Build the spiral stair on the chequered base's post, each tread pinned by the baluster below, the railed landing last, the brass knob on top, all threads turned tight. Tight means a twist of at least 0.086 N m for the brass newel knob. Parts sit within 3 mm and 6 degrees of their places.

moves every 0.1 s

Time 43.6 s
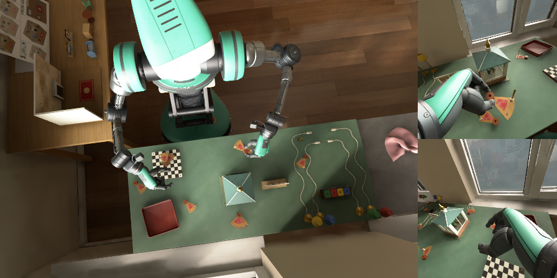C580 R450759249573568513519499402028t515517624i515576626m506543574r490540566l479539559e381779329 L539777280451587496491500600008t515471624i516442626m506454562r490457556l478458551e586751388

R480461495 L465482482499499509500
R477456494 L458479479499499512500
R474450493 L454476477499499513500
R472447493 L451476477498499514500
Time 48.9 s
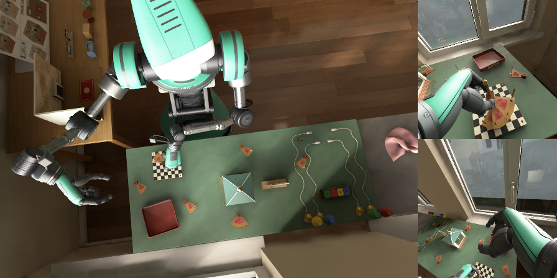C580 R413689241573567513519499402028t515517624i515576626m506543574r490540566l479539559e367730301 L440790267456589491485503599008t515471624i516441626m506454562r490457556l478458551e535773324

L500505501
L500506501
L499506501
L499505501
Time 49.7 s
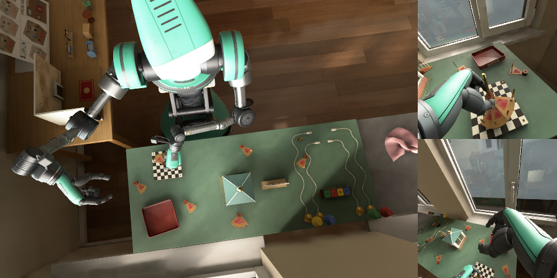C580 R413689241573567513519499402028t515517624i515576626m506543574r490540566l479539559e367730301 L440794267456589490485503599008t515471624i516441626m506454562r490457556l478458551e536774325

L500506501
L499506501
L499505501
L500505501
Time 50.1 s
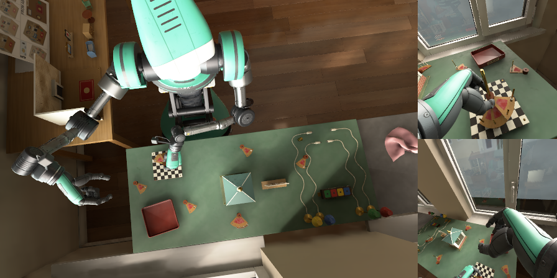C580 R413689241573567513519499402028t515517624i515576626m506543574r490540566l479539559e367730301 L440797267456589491485503599008t515471624i516441626m506454562r490457556l478458551e536775326

L500504501
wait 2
Lt501487497i502514495
L500500500t501496499i501505499
Lt500501500i500499500
Lt500501500i500499500
Lt500502500i500499500
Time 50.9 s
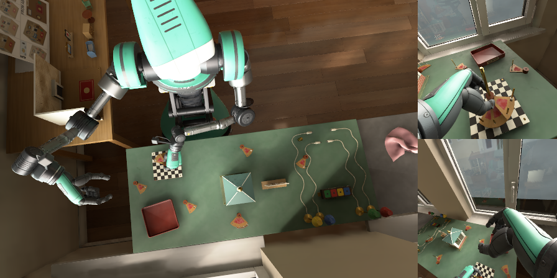C580 R413689241573567513519499402028t515517624i515576626m506543574r490540566l479539559e367730301 L440798267456589491485503599011t515473624i516439626m506455562r490457556l478458551e536775326

Lt500502500i500498500
Lt500506500i499494499m500500502r500501501l500501501
Lt500506500i499492499m500503504r500501502l500500503
Lt500503500m500503506r500502506l500501504
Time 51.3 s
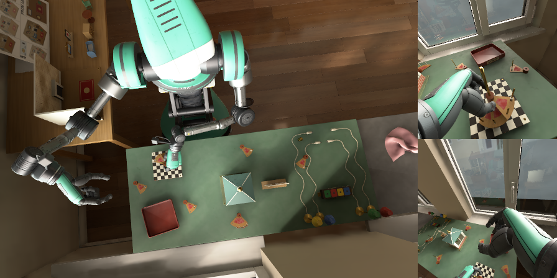C580 R413689241573567513519499402028t515517624i515576626m506543574r490540566l479539559e367730301 L440798267456589491485503599018t515477624i515434625m506455564r490458557l478458552e536775326

Lt500498500i500498500m500501504r500501504l501502506
L504491501t500503500i500494500m500500503r500501506
L509479502500500501500t500509500i500490500m500500502r500501505l500501502
L514465501500500502500t500510500i500489500m500500502r500501504l500500502
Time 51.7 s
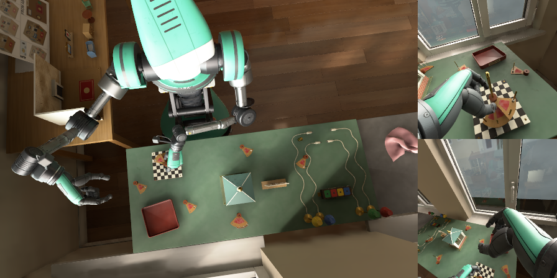C580 R413689241573567513519499402028t515517624i515576626m506543574r490540566l479539559e367730301 L442793267455589490485503599028t515483624i515424625m506457569r490460564l478460558e537774326

L516456500499500504500m500499505e513490493
L517448498499499506500e513488491
L517444497499499507500l501501501e511487491
L517442497499500507500e509487491
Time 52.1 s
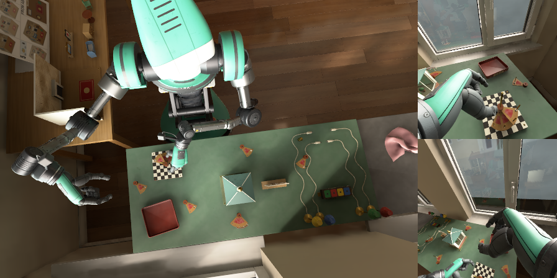C580 R413689241573567513519499402028t515517624i515576626m506543574r490540566l479539559e367730301 L449771266448585489483503599035t515487624i515419625m506456574r490460566l479461559e542770323

L517442497499500507500e507486490
L522447497499499507500
L531455497499498506500
L543470497499496505500
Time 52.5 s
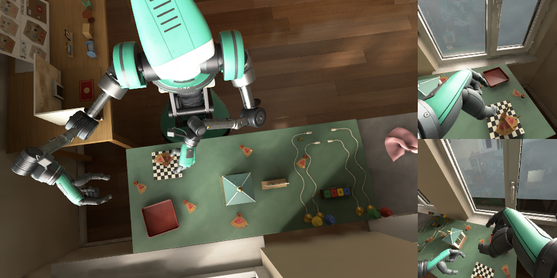C580 R413689241573567513519499402028t515517624i515576626m506543574r490540566l479539559e367730301 L460751265441579486481503598035t515488624i515419625m506456574r490460566l479461560e546765320

L553486498499495505500
L559497498500494504500
L561500499500494503500
L560500499500494503500e542496539
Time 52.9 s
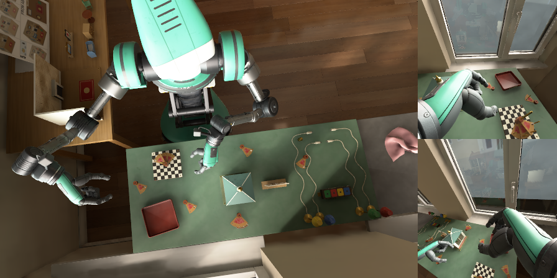C580 R414689241573567513519499402028t515517624i515576626m506543574r490540566l479539559e367730301 L480749264438576481474503597035t515488624i515419625m506456574r490460566l479461560e562766332

L560501499499495503500
L561500498499494503500
L561500498499494503500
L560500500500494502500
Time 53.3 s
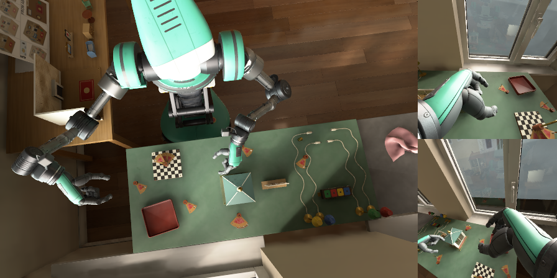C580 R413689241573567513519499402028t515517624i515576626m506543574r490540566l479539559e367730301 L505749263437573475466503594035t515488624i515419625m506456574r490460566l479461560e577763350

L560500503500494502500
L560500507500493501500e516490545
L559500509500492501500e508496543
L559500510500492500500e500503538
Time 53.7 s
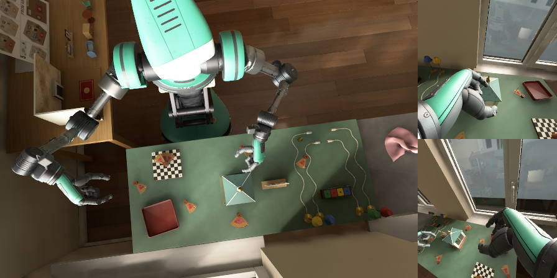C580 R413689241573567513519499402028t515517624i515576626m506543574r490540566l479539559e367730301 L532749266438572469457502590035t515488624i515419625m506456574r490460566l479461560e584758368

L559499510500492500500
L559503511500492501500
L559507511500492501500
L557516512500491501500
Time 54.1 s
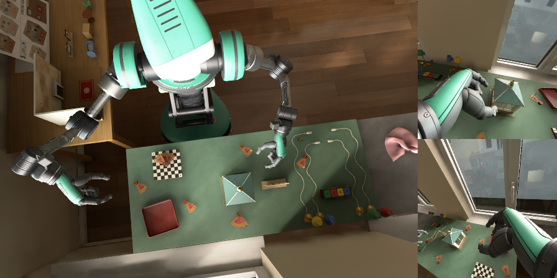C580 R413689241573567513519499402028t515517624i515576626m506543574r490540566l479539559e367730301 L556750270441571462447502585035t515488624i515419625m506456574r490460566l479461560e580762380

L553525512500490501500
L550532513499490501500
L549533513499490500500
L550533513500490500500
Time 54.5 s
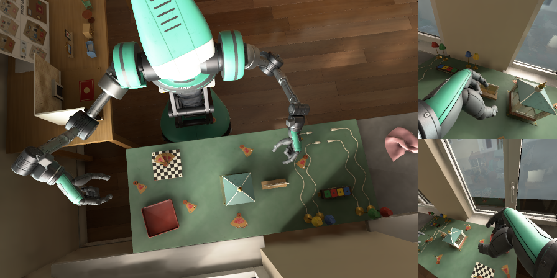C580 R413689241573567513519499402028t515517624i515576626m506543574r490540566l479539559e367730301 L577762275446570453436502577035t515488624i515419625m506456574r490460566l479461560e572770389

L550533513500489501500
L549533513499489501500
L549533513499490501500
L549532513500490500500
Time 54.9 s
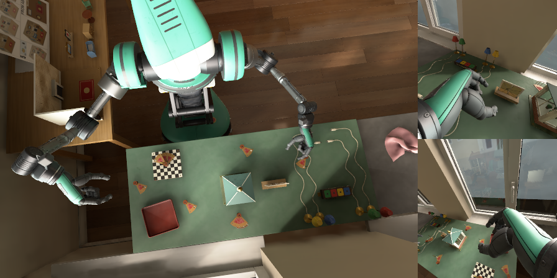C580 R413689241573567513519499402028t515517624i515576626m506543574r490540566l479539559e367730301 L598775279452568445426502567035t515488624i515419625m506456574r490460566l479461560e566773393

L549532513500490500500
L549532513499490500500
L549532513499490501500
L545531512500490501500
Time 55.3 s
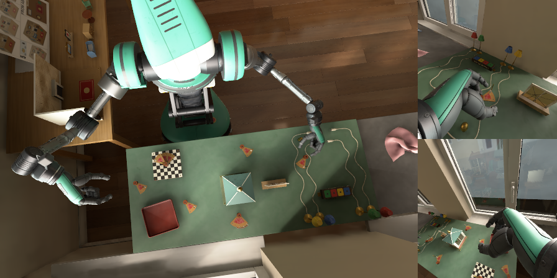C580 R413689241573567513519499402028t515517624i515576626m506543574r490540566l479539559e367730301 L616787284458567439418502558035t515488624i515419625m506456574r490460566l479461560e565775392

L540529510500491500500
L529526507500494500500
L517525504500496500500
L507518502
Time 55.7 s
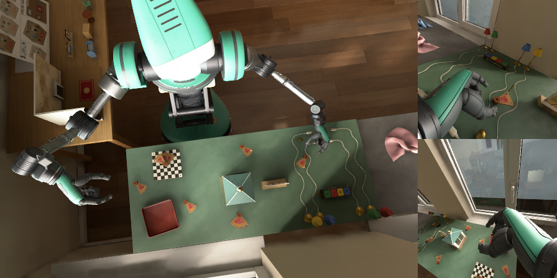C580 R413689241573567513519499402028t515517624i515576626m506543574r490540566l479539559e367730301 L629799287463567435413501550035t515488624i515419625m506456574r490460566l479461560e565776389

hold
hold
hold
L499500499t500499500i500501500
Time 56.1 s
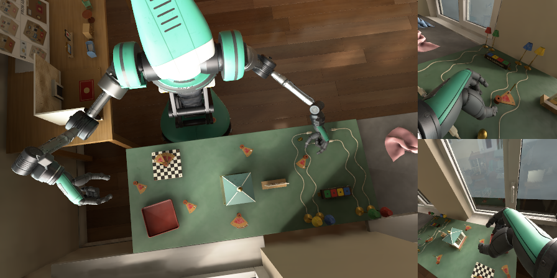C580 R413689241573567513519499402028t515517624i515576626m506543574r490540566l479539559e367730301 L630800287464567435413501549035t515487624i515419625m506456574r490460566l479461560e565776389

L497505495t500494500i500505500
L495510491
L493514488i500505500
L492515486t500496500i500505500
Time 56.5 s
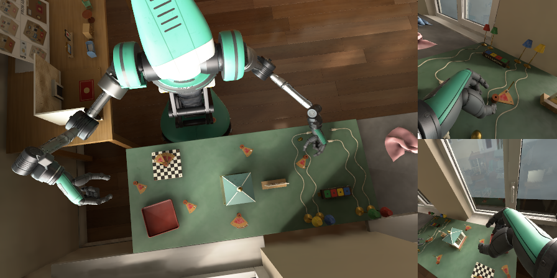C580 R413689241573567513519499402028t515517624i515576626m506543574r490540566l479539559e367730301 L628804284464567435413501550027t515482624i515424625m506456574r490460566l479461560e564777387

L493514487i500505500
L494512489t500497500i500505500
L495508492t500496500i500505500
L497505495t500496500i500505500
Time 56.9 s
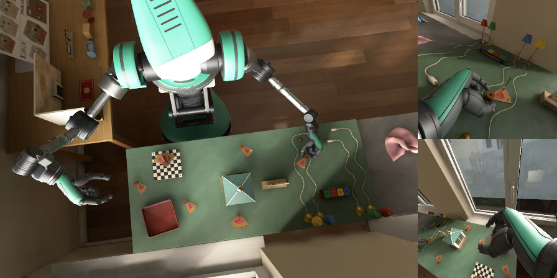C580 R413689241573567513519499402028t515517624i515576626m506543574r490540566l479539559e367730301 L625809279464567435413501549019t515478624i515431626m506456574r490460566l479461560e563779384

L499502497t500496500i500506500
Lt500496500i500506500
L500500500t500496500i500506500
Lt500496500i501506500
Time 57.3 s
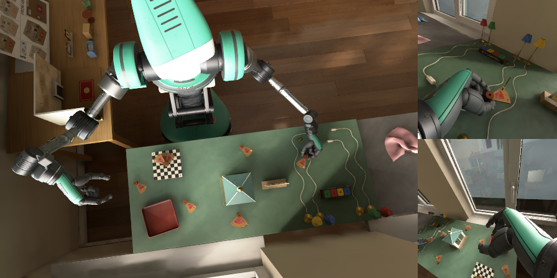C580 R413689241573567513519499402028t515517624i515576626m506543574r490540566l479539559e367730301 L625810278464567435413501549011t515473624i515438626m506456574r490460566l479461560e563779383

Lt500496500i501506500
Lt500496500
Lt500495499i501506498
Lt501488496i502512495m500500497r500500498l500500498
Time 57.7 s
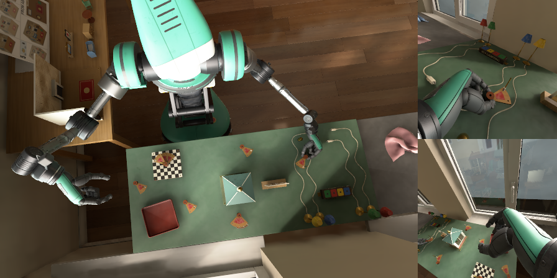C580 R413689241573567513519499402028t515517624i515576626m506543574r490540566l479539559e367730301 L625810278464567435413501549009t515472625i516440626m506456574r490460566l479461560e563779383

Lt501483494i502517493r500500497
Li502516494m500500497l501500497
L499497500t502483495i503517494m500500497r500500497
L497486499m500500497r500500497l501499497
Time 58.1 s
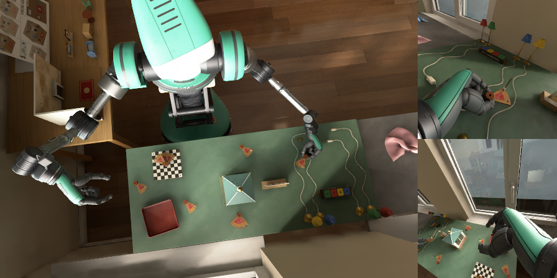C580 R413689241573567513519499402028t515517624i515576626m506543574r490540566l479539559e367730301 L625809278464567435413501549007t515471624i516441625m507456570r490460562l479461556e563779383

L492473498500501500500m500500497r500500497
L482462495500503500500
L472457492500505500500m500500497r500500497l500500498
L465455489500506500500e505495508
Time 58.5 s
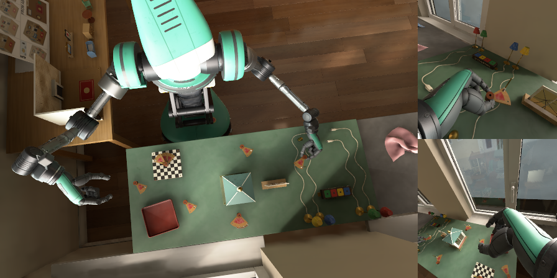C580 R413689241573567513519499402028t515517624i515576626m506543574r490540566l479539559e367730301 L616794276461567437415501553008t515471624i516441625m507456566r491460559l479460553e563778386

L462454488500507500500
L460454488500507500500m500500497r499499499l500499498
L460453488500507500500
L460454488500507501500
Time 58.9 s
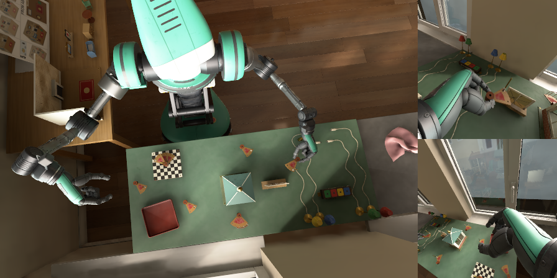C580 R413689241573567513519499402028t515517624i515576626m506543574r490540566l479539559e367730301 L602777272457567440420502560008t515471624i516441625m507456564r490460557l479459552e566775387

L461454488500507501500m500499499r500499499l500499499
L460454488500507500500
L460453488500507500500
L460453488500507500500r500498499
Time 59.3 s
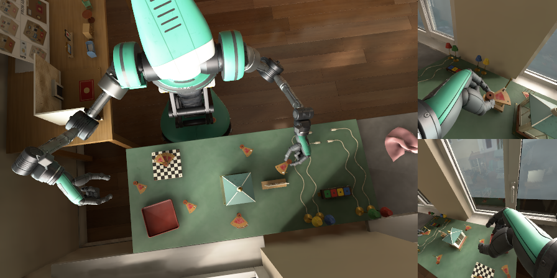C580 R413689241573567513519499402028t515517624i515576626m506543574r490540566l479539559e367730301 L585759267452568445425501567008t515471624i516441625m507455563r490459556l478459551e572772382

L460455488500508500500
L455462488500508500500e520480480
L450472489500509500500e517481481
L444484489500509501500
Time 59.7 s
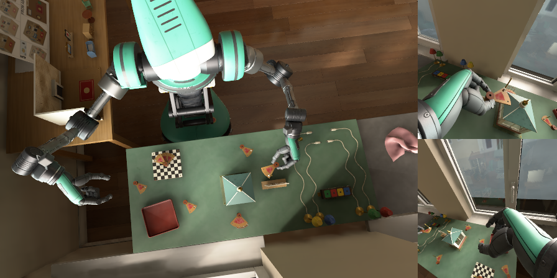C580 R413689241573567513519499402028t515517624i515576626m506543574r490540566l479539559e367730301 L563743262445568452435501576008t515471624i516441625m507455563r490457556l478458551e580764373

L441494490500510501500
L440499490500510500500
L439500491500510500500
L439499493500510500500
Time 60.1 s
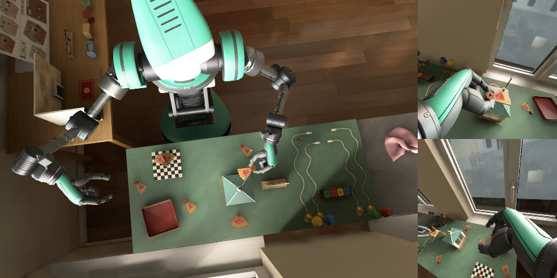C580 R413689241573568513519499402028t515517624i515576626m506543574r490540566l479539559e367730301 L538742259439569460445501584008t515471624i516441625m507455563r490457556l478458551e582760364

L438499495500511500500
L438500497500510500500
L438500499499510501500
L438500500499510501500
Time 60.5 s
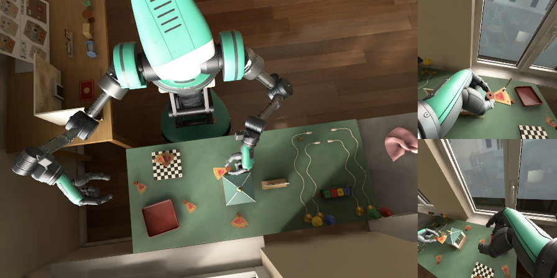C580 R413689241573568513519499402028t515517624i515576626m506543574r490540566l479539559e367730301 L513742258434568469457501590008t515471624i516441625m507455563r490457556l478458551e578761351

L438501500500510500500
L439505502500510500500
L440510504500510500500
L441515506500510500500
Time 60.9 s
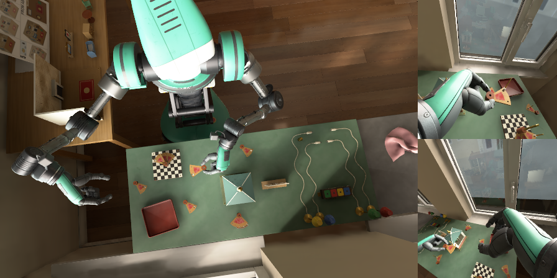C580 R413689241573568513519499402028t515517624i515576626m506543574r490540566l479539559e367730301 L488745260431569478470501596008t515471624i516441625m507455563r490457556l478458551e568765338

L442518507500509500500
L443520508500509500500
L443520508500509500500
L443520508500509500500e471508487
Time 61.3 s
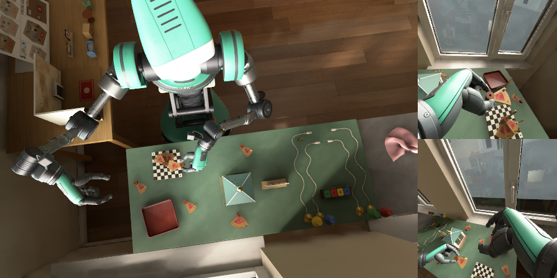C580 R413689241573568513519499402028t515517624i515576626m506543574r490540566l479539559e367730301 L465754263429569488483500599008t515471624i516441625m507455563r490457556l478458551e556770331

L443520508500509500500e470507488
L448519507500508500500e472506490
L455518506500507501500
L467517504500505501500
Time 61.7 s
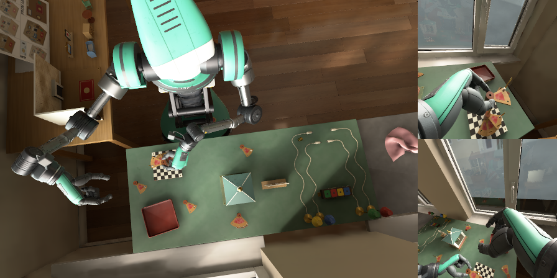C580 R413689241573567513519499402028t515517624i515576626m506543574r490540566l479539559e367730301 L444761266428569496494500600008t515471624i516441625m507455563r490457556l478458551e544773327

L479517503500503500500
L490511502
hold
hold
hold
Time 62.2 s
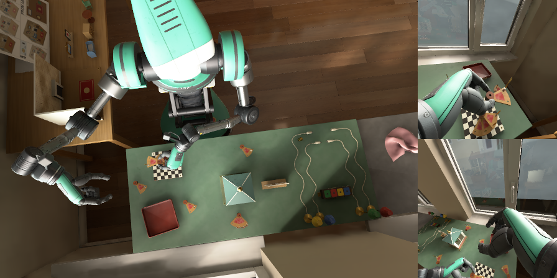C580 R413689241573567513519499402028t515517624i515576626m506543574r490540566l479539559e367730301 L440765266428569497495500600008t515471624i516441625m507455563r490457556l478458551e540774327

hold
L501503501498500502500
L501507502497499503500
L501508502
L500507501
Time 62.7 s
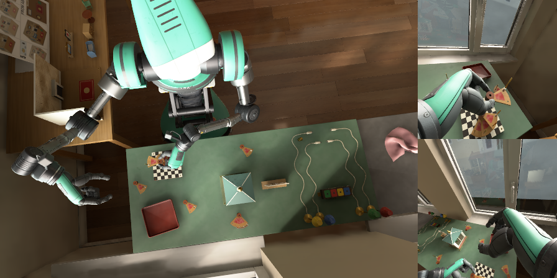C580 R413689241573567513519499402028t515517624i515576626m506543574r490540566l479539559e367730301 L441767267426567494495502600008t515471624i516441625m507455563r490457556l478458551e542776330

L500507500
L500508500
L500510501
L500513501
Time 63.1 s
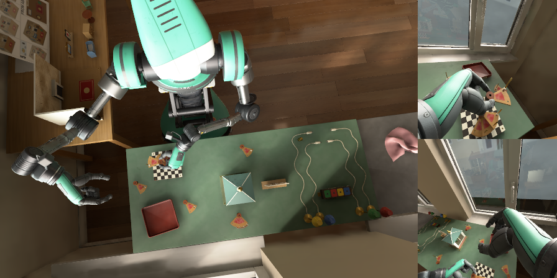C580 R413689241573567513519499402028t515517624i515576626m506543574r490540566l479539559e367730301 L440771267426567494494502600008t515471624i516441625m507455563r490457556l478458551e542777332

L500518501
L500521501
L499519501e504503507
L499515501
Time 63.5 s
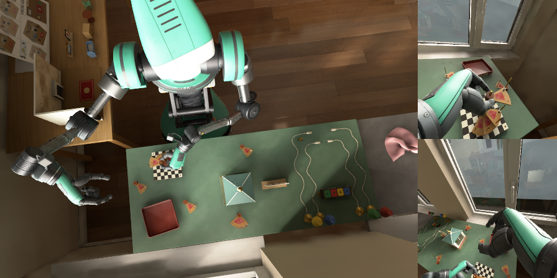C580 R413689241573567513519499402028t515517624i515576626m506543574r490540566l479539559e367730301 L440778267426567494495502600008t515470624i516441626m507455563r490457556l478458551e543779335

L500508501
hold
Lt503484495
hold
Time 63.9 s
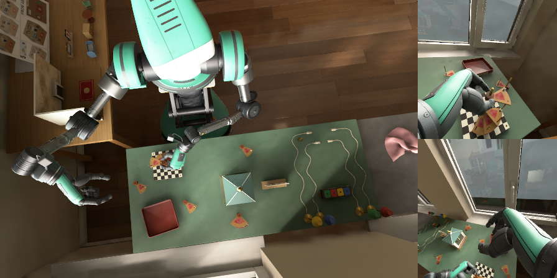C580 R413689241573567513519499402028t515517624i515576626m506543574r490540566l479539559e367730301 L440780267426567494494502600008t516470624i516441626m507455563r490457556l478458551e544779336

L499501501
L499502500500499500500
L499504500
L499505500500499500500
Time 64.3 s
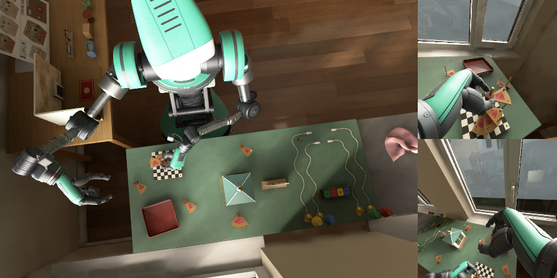C580 R414689241573567513519499402028t515517624i515576626m506543574r490540566l479539559e367730301 L440781267426567494494502600008t516470624i516441626m507455563r490457556l478458551e543780336

L499506500
L499506500
L500506500
L500505500
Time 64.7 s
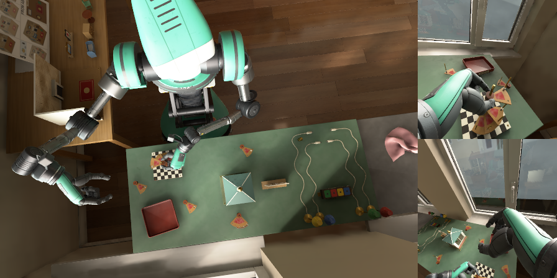C580 R414689241573567513519499402028t515517624i515576626m506543574r490540566l479539559e367730301 L440783266426567493493502600008t516471624i516441626m507455563r490457556l478458551e543780337

L499505500
L499506501
L499506501
L499506500
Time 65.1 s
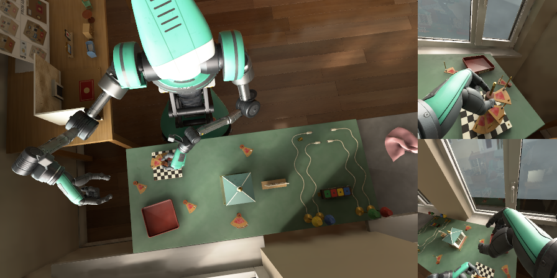C580 R414689241573567513519499402028t515517624i515576626m506543574r490540566l479539559e367730301 L440786267426567493493502600008t516470624i516441626m507455563r490457556l478458551e543781338

L499506500
L499506500
L499506500500499500500
L499505500
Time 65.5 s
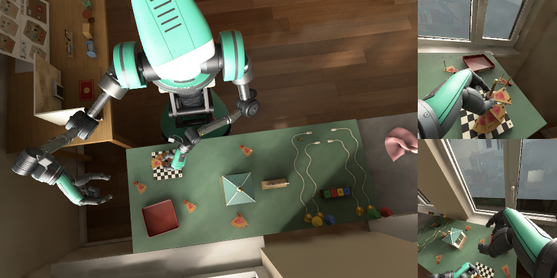C580 R414689241573567513519499402028t515517624i515576626m506543574r490540566l479539559e367730301 L440788266426567493493502600008t516471624i516441626m507455563r490457556l478458551e543781339

L499505501
L499506501
L499506500
L499506500
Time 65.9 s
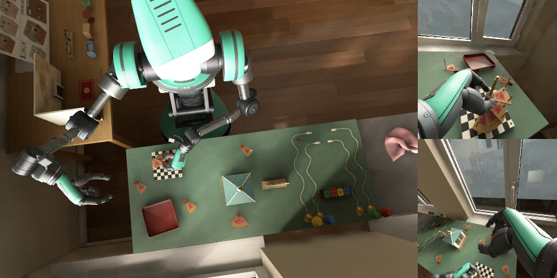C580 R414689241573567513519499402028t515517624i515576626m506543574r490540566l479539559e367730301 L440791266426567493492502600008t516470624i516441626m507455563r490457556l478458551e543782340

L499506500
L499506500
L499505500
L499505501
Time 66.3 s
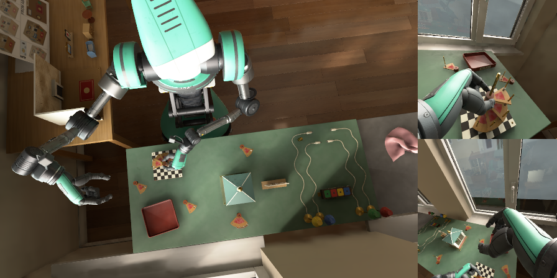C580 R414689241573567513519499402028t515517624i515576626m506543574r490540566l479539559e367730301 L440793266426567493492502600008t516471624i516441626m507455563r490457556l478458551e543782341

L499506501
Lt501484496i503518493
hold
hold
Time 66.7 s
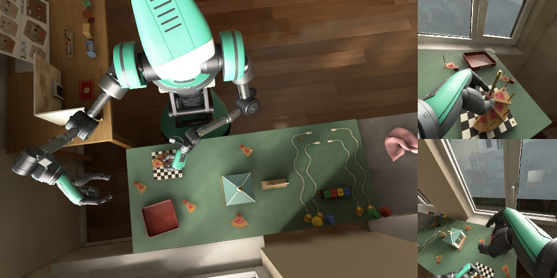C580 R414689241573567513519499402028t515517624i515576626m506543574r490540566l479539559e367730301 L440794266426567493492503600008t516471624i516441626m507455563r490457556l478458551e543783342

L500501500t501492498i502509497
Lt500500499i501500500
Lt500501500i500499500
Lt500501500i499499500
L500500500t500502500i499498500
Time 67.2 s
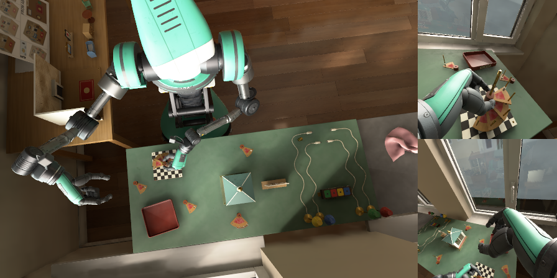C580 R413689241573567513519499402028t515517624i515576626m506543574r490540566l479539559e367730301 L440794266426567493492502600011t516473624i516439626m507455563r490457556l478458551e543783342

Lt500502500i499498500
Lt500505500i500492499m500502503r500501504l500501503
Lt500503500m500501503
L500499500t499501500i500495500m500501507r500502507l501502506
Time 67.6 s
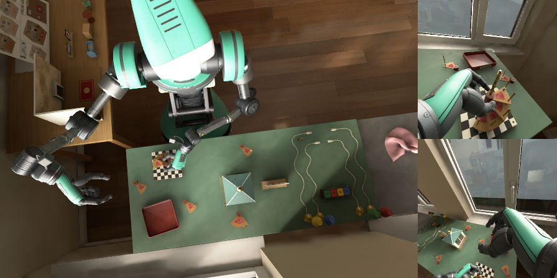C580 R413689241573567513519499402028t515517624i515576626m506543574r490540566l479539559e367730301 L440794266426567493492502600018t516477624i515432625m507456566r490458559l478460553e543783342

Lt499499500m499500506l500501503
Lm499500506r500499503
L501499500m500500505r500500502l500500502
Lm500500502r500500502
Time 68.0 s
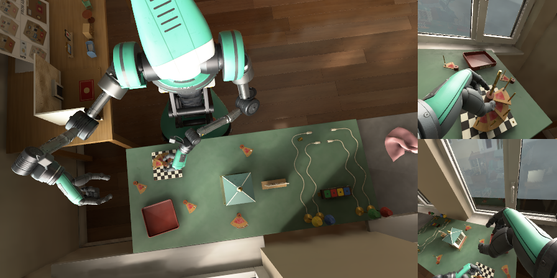C580 R413689241573567513519499402028t515517624i515576626m506543574r490540566l479539559e367730301 L441794266426567493492502600017t515476624i515430626m506457573r490459564l478461557e543783342

Lm500500502r500501502
L506495500500498500500t500506501i500495500l500500502e505498499
L516487499500496500500t500511501i500489500
L523484493500490500500t500511500i500489500l501500501
